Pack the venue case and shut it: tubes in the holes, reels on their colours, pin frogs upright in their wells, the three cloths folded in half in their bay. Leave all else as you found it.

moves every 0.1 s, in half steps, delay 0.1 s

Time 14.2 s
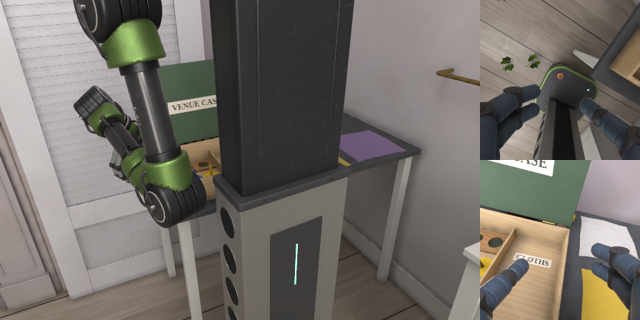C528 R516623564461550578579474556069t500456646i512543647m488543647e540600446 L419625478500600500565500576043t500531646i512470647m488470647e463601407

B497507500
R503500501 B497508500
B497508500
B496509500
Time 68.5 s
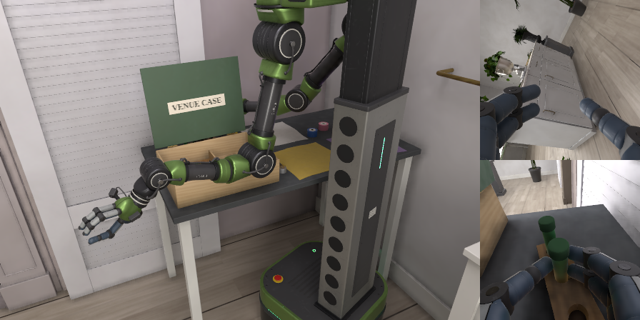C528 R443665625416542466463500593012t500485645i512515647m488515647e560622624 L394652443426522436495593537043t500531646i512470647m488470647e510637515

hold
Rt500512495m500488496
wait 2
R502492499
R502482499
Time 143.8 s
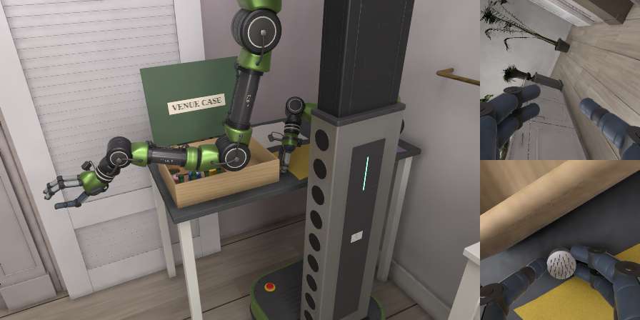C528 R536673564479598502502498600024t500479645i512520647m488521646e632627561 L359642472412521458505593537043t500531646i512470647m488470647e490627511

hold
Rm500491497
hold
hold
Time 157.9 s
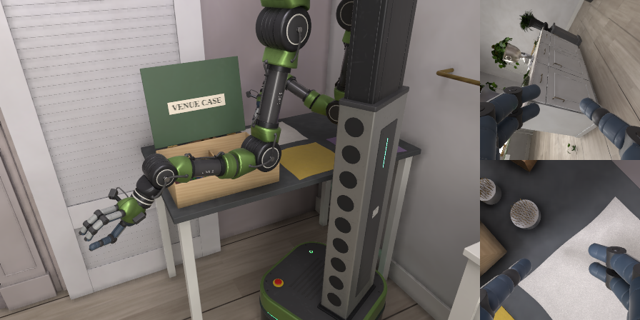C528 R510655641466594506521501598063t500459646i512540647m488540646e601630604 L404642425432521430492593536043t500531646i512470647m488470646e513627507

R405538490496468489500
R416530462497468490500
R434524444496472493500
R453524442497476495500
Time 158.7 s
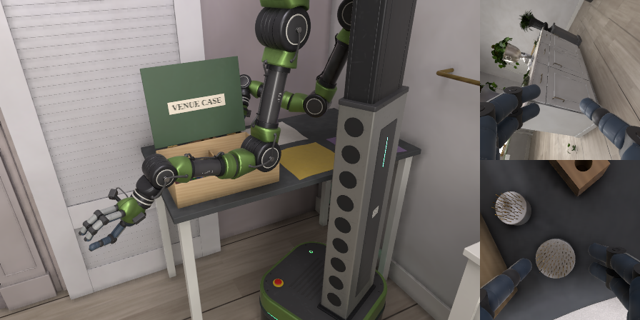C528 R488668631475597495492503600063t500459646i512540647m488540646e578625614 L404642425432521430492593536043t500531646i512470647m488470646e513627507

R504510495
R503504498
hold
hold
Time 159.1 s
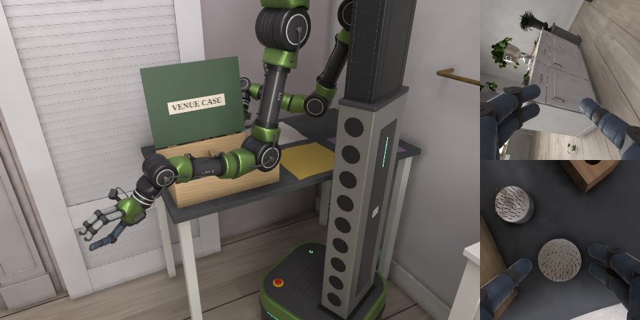C528 R488670630475597494491503599063t500459646i512540647m488540646e578625614 L404642425432521430492593536043t500531646i512470647m488470646e513627507

hold
R503504498
R503510498499500503500
R502516496
R502516496
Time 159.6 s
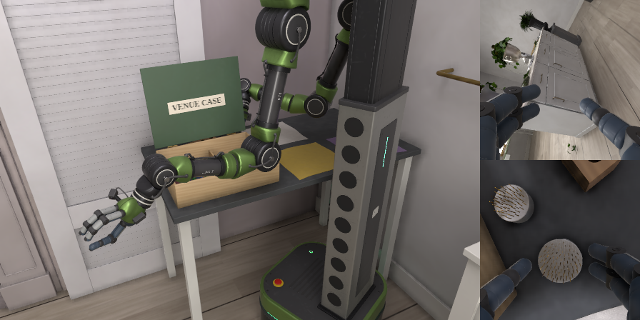C528 R489671630474596494490503599063t500459646i512540647m488540646e579625614 L404642425432521430492593536043t500531646i512470647m488470647e513627507

hold
hold
R503500501
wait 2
Rt500505500i500495500m500495500
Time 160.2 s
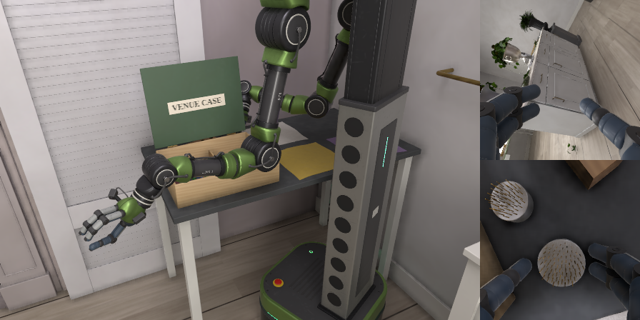C528 R489673630474596494491504599063t500459646i512540647m488540646e579625613 L404642425432521430492593536043t500531646i512470647m488470646e513627507

hold
Rt500505500i500495500m500495500
Rt500505500i500495500m500495500
Rt500505500i500495500m500495500
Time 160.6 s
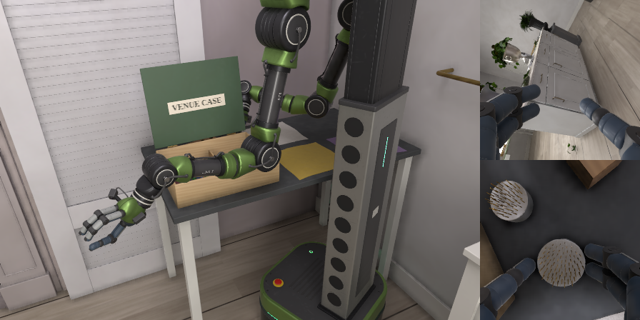C528 R489673630474596494491504599054t500464646i512535647m488535646e579625613 L404642425432521430492593536043t500531646i512470647m488470646e513627507

Rt500505500i500494500m500495500
Rt500506500i500494500m500495500
Rt500504499i500497499m500498500
Rt500512497i500491498m500492499
Rt500520494i500485496m500485497
Rt500522492i500482495m500483495
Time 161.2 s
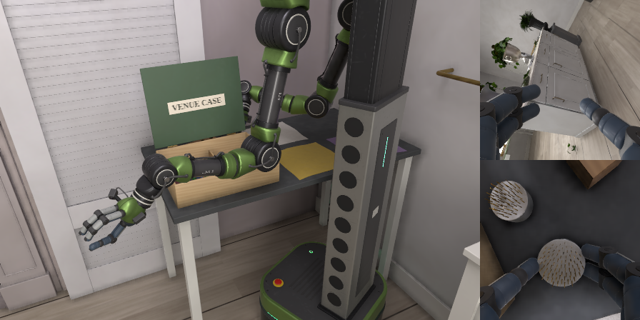C528 R489673630474596494491503599044t500469645i512531647m488531647e579625613 L404642425432521430492593536043t500531646i512470647m488470646e513627507

Rt500522493i500481495m500482495
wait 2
R501496502
R501492502
R502486503
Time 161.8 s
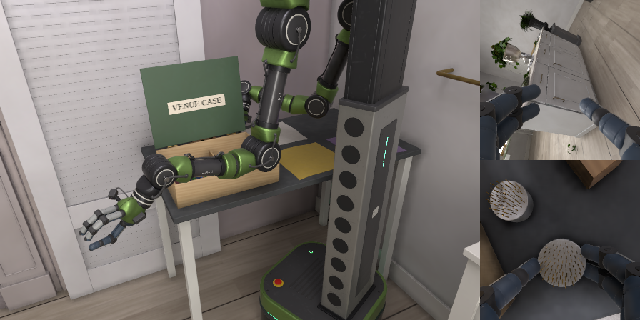C528 R489673630474596494491503599043t500471645i512531647m488530646e579625613 L404642425432521430492593536043t500531646i512470647m488470646e513627507

R502480503
R504476507
R504474511500502500500
R508474516500504500500
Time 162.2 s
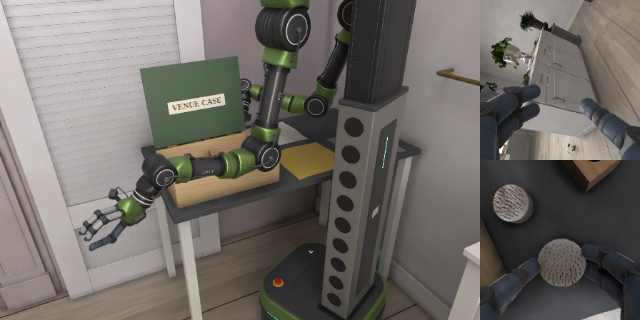C528 R488670630474596494490504599043t500471645i512531647m488530646e579625614 L404642425432521430492593536043t500531646i512470647m488470646e513627507

R509478518500506500500
R509482515500506500500
R509488511500506500500
R508492509
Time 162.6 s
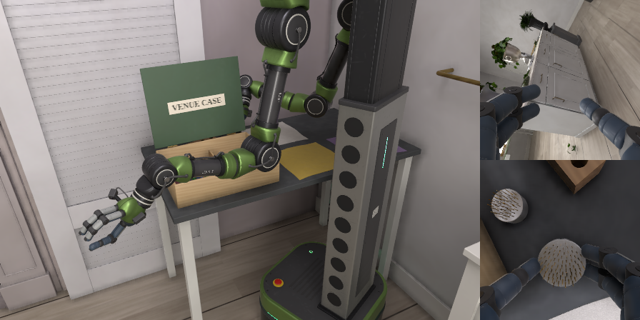C528 R489667633474596495493504600043t500471645i512531647m488530646e579625614 L404642425432521430492593536043t500531646i512470647m488470647e513627507

hold
R503496505
hold
hold
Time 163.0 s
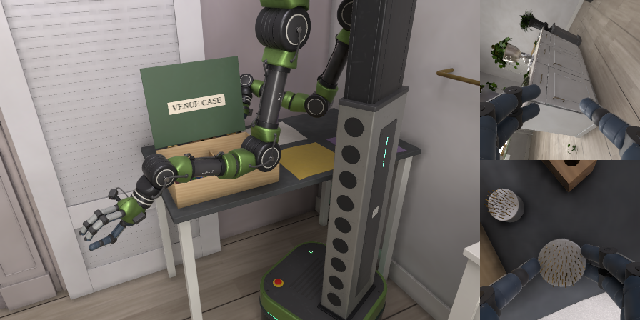C528 R490666634474596495495504600043t500471645i512531647m488530646e580625615 L404642425432521430492593536043t500531646i512470647m488470646e513627507

hold
R510492505500504500500
R518486515501508502500
R538474528502516503500
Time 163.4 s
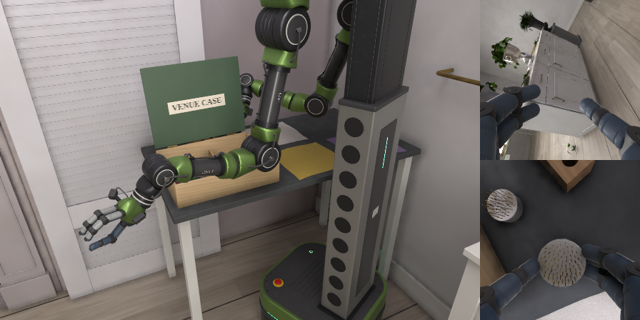C528 R490666635474596496496504600043t500471645i512531647m488530646e580625615 L404642425432521430492593536043t500531646i512470646m488470646e513627507

R556462539504524507500
R578450537505532509500
R593442526504536511500
R601442497506538513500
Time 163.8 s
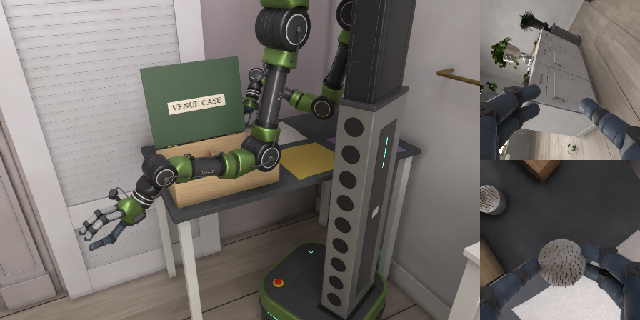C528 R500660641470595502511501599043t500471645i512531647m488530646e587627613 L404642425432521430492593536043t500531646i512470647m488470647e513627507

R602444469504536511500
R593448437505530509500
R575450415503522505500
R546456395502514503500
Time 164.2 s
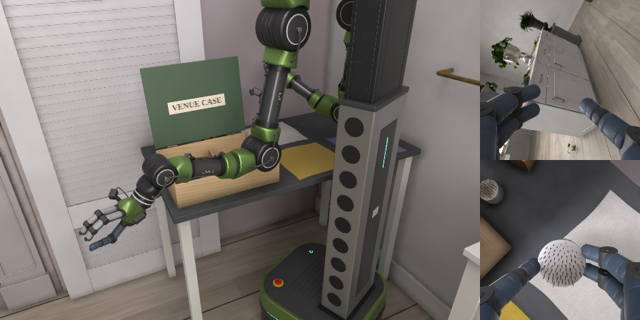C528 R516650635465593511530500595043t500471645i512531647m488530646e605630601 L404642425432521430492593536043t500531646i512470647m488470646e513627507

R520464385501508502500
R495470379500504500500
R476476379
R454482385498502501500
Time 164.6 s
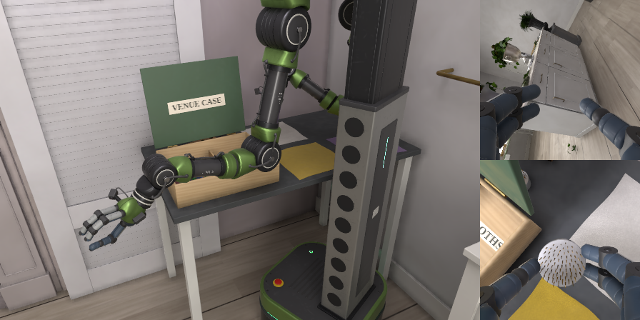C528 R519644616466593514536499593043t500471645i512531647m488530646e617629596 L404642425432521430492593536043t500531646i512470647m488470646e513627507

R436488394
R421494403497500499500
R410498409
R403500413498496497500
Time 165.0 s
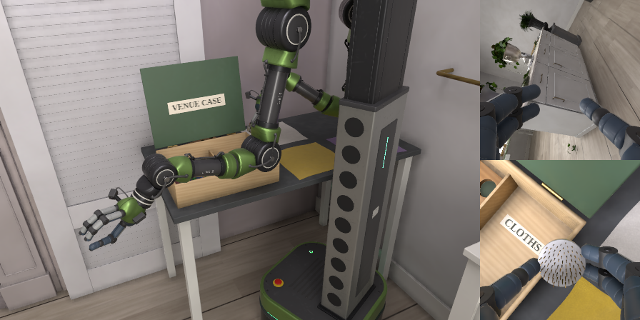C528 R508643598466593514537499593043t500471645i512531647m488530646e612630600 L404642425432521430492593536043t500531646i512470647m488470646e513627507

R399500418498496497500
R398500424498496497500
R396500427496496498500
R393502431496496498500
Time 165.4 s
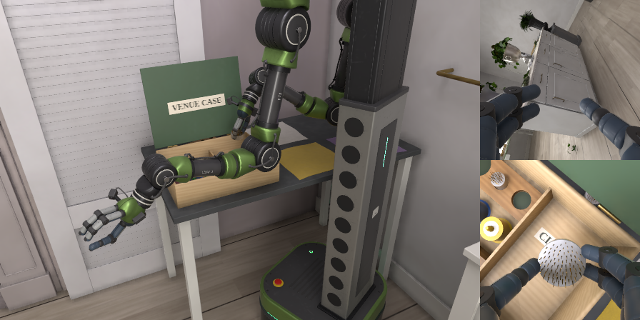C528 R490644584468594513535499594043t500471645i512531647m488530646e594629600 L404642425432521430492593536043t500531646i512470646m488470646e513627507

R391502435496496498500
R387502440
R384502446496496498500
R381502453
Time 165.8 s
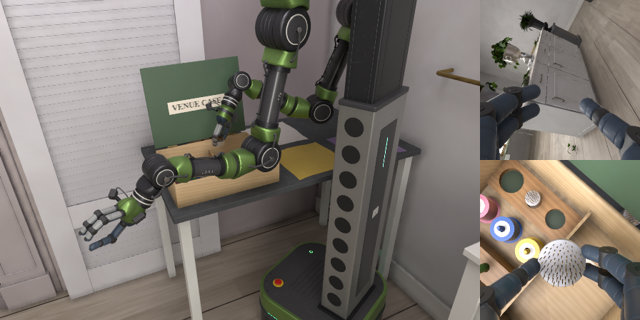C528 R471645572470595511533500594043t500471645i512531647m488530646e575625596 L404642425432521430492593536043t500531646i512470647m488470647e513627507

R379502458495498499500
R378506464495498499500
R379510470493498497500
R384520479
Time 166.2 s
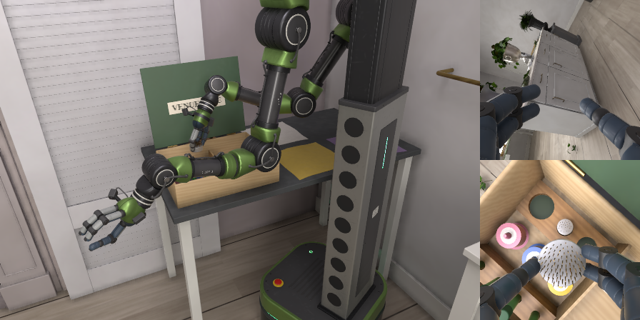C528 R450646565472596508532501595043t500471645i512531647m488530646e557616592 L404642425432521430492593536043t500531646i512470647m488470646e513627508

R395532489496500498500
R419550502497500499500
R443562511497500499500
R466566513
